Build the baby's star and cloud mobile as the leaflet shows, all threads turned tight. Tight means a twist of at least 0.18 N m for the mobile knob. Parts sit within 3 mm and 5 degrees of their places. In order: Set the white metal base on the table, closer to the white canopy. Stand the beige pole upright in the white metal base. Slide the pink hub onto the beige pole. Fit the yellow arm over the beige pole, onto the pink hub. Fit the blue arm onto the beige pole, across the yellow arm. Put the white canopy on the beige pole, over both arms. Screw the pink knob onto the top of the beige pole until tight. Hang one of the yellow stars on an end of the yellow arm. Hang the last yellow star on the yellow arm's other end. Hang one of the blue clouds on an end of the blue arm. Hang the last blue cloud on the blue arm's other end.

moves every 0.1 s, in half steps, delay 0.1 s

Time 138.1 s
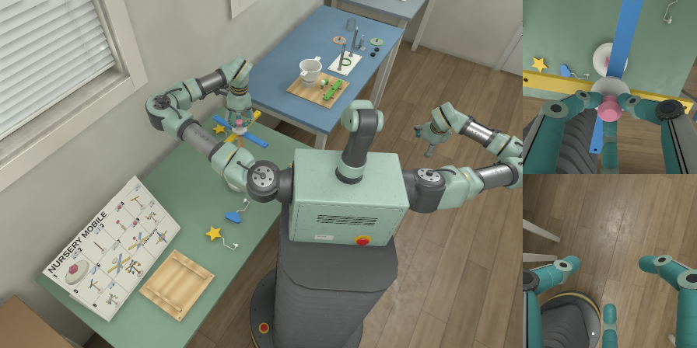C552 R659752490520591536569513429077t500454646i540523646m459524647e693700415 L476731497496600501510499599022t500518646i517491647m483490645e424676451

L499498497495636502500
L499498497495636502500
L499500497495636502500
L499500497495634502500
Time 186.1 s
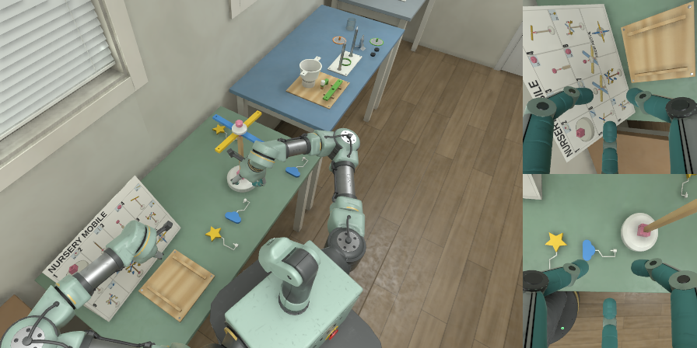C552 R482753447474591533583504555057t500463647i532518646m468518647e563714449 L406746374475591534590535474046t500531647i527485647m473484647e385687294

R501538498e496548500 L501540498e502548501
R501524498e496534500 L501524498e502536501
hold
R501500498
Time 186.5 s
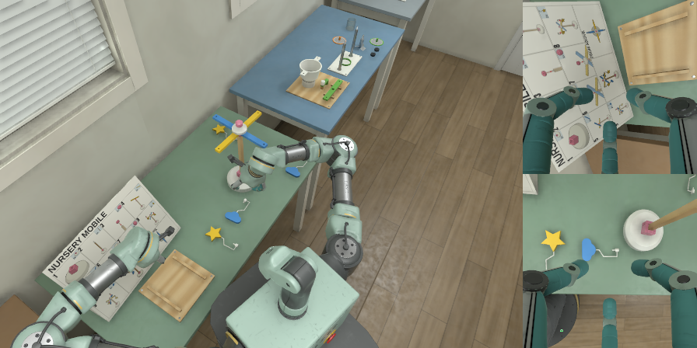C552 R482759447474591533583504556057t500463647i532518646m468518647e563721449 L406752374475591533590534474046t500531647i527485647m473484647e385693293

hold
hold
hold
hold
R500504496501496498500
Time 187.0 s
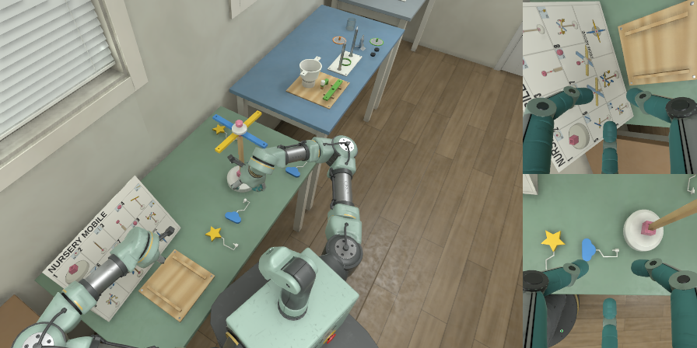C552 R482759447474591533583504556057t500463647i532518646m468518647e563721449 L406752374475591534590535474046t500531647i527485647m473484647e385693293

R495514490501490496500
R482542480503480493500
R466568470503472491500
R446588461503466491500
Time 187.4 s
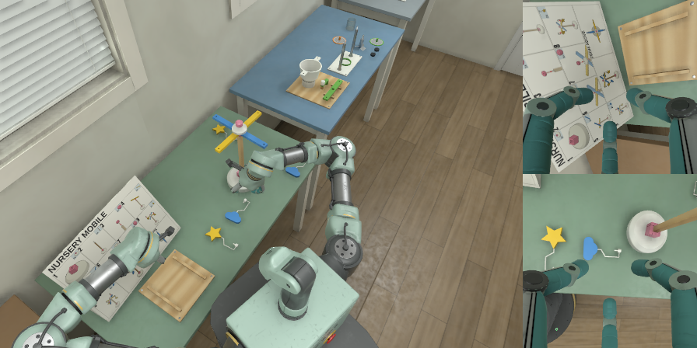C552 R480765445474591531577500563057t500463647i532518646m468518647e560723450 L406752374475591534590535474046t500531647i527485647m473484647e385693293

R429596454503464493500
R418596452500464494500
R412594454498466493500
R414588457492468486500
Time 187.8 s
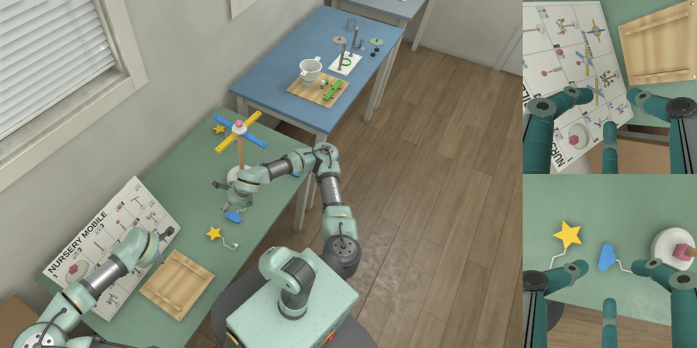C552 R466782437473593526562496578057t500463647i532518646m468518647e546732450 L406752374475591533590534474046t500531647i527485647m473484647e385693293

R418582461487470478500
R425572466481474471500
R433566473478478468500
R442564478476482468500
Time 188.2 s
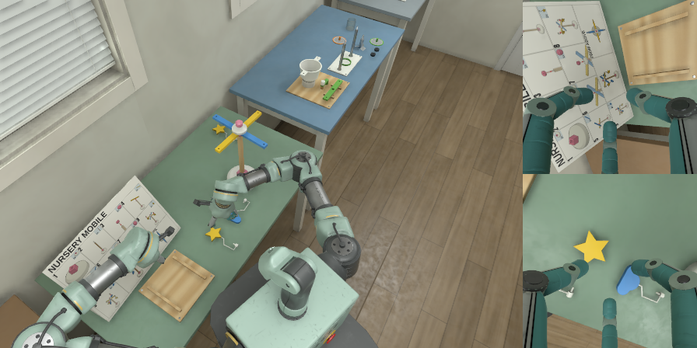C552 R453796431485598513548496588057t500463647i532518646m468518647e528738446 L406752374475591534590535474046t500531647i527485647m473484647e385693293

R451566482477484470500
R465560485482488478500
R478550490488490487500
R491530495
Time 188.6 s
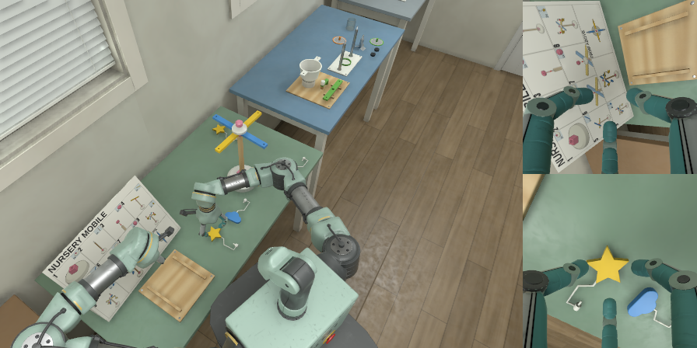C552 R446807427499600501540500592057t500463647i532518646m468518647e515741441 L406752373475591534590534474046t500531647i527485647m473484647e385693293

hold
R503502499500500500500
hold
hold
hold
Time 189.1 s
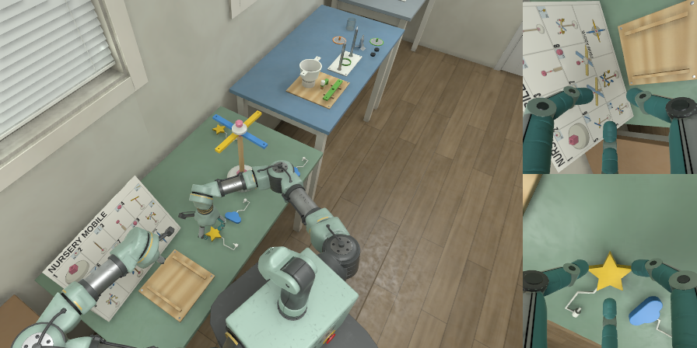C552 R445809427500600500539500592057t500463647i532518646m468518647e514742441 L406752373475591534590534474046t500531647i527485647m473484647e385693293

hold
hold
R502496501
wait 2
Rt500509500i495497500m493504500
hold
Rt500508499i495497500m493504500
Rt500504500i495497500m494504500
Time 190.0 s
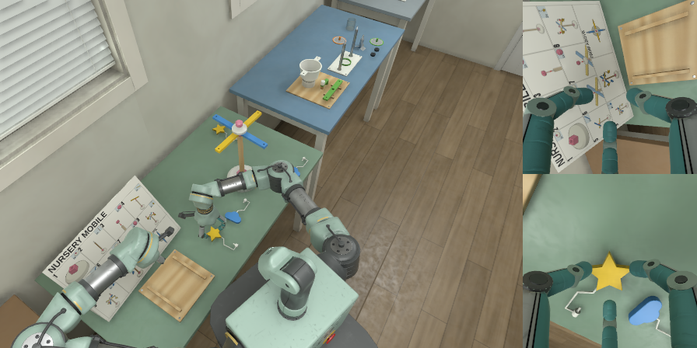C552 R445809427500600500539500592053t500471647i528516646m463521647e514742441 L406752373475591534590534474046t500531647i527485647m473484647e385693293

Ri496497500
Ri497498500
hold
hold
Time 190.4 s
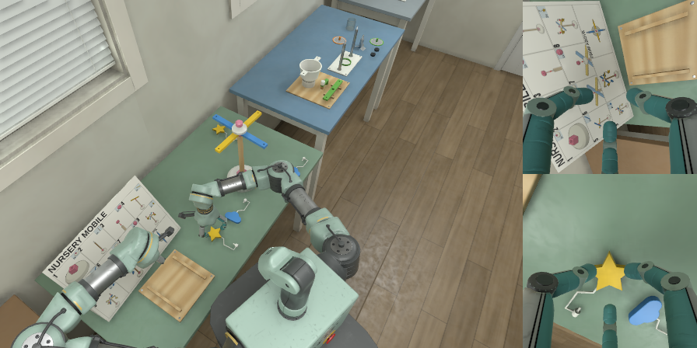C552 R445809427500600500539500592052t500474647i523513646m458524647e514742441 L406752373475591534590534474046t500531647i527485647m473484647e385693293

hold
R503502499
R503508499e498518495
R503518499e500524494
R501526498e496526492
R501532498
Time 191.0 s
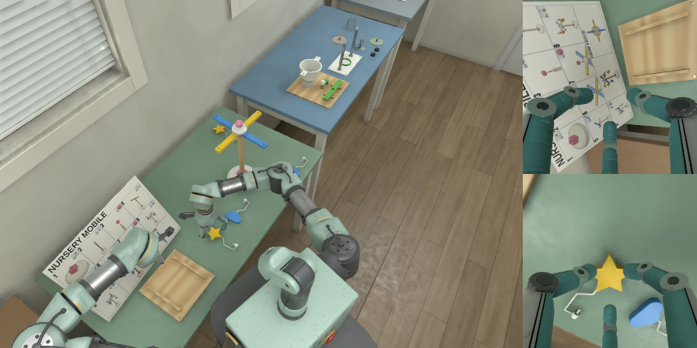C552 R445811427500600500539500592052t500474647i523513646m458524647e514745440 L406752373475591534590534474046t500531647i527485647m473484647e385693293

R501532496502500501500
R503526499
R503518499
hold
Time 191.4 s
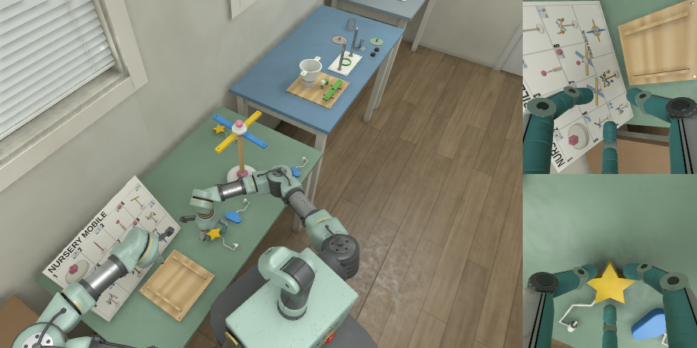C552 R445817427500600500539500592052t500474647i523513646m458524647e514748439 L406752373475591534590534474046t500531647i527485647m473484647e385693293

hold
Rt500499500
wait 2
Rt500505501i496498501m506496500
Rm507495500
Rt500505501i496498501m507496500
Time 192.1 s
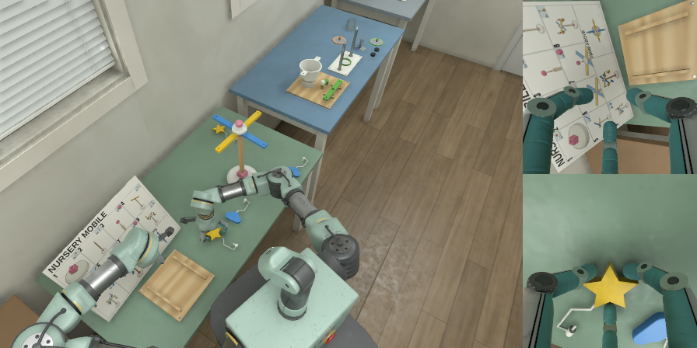C552 R445817427500600500539500592048t500475647i522512647m460523647e514749439 L406752373475591534590534474046t500531647i527485647m473484647e385693293

Rt500506501i496498501
Rt500506501i496498501
Rt500506500i496497500
Rt500507499i494497499
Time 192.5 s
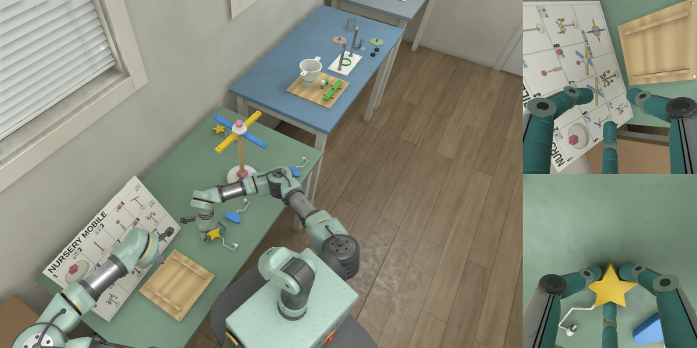C552 R445817427500600500539500592037t500481649i517510648m465520647e514748439 L406752373475591534590534474046t500531647i527485647m473484647e385693293

Rt500509498i494496499
Rt500511497i494497499m501499500
Rt500513495i493496498m502498500
Rt500513493i493495497
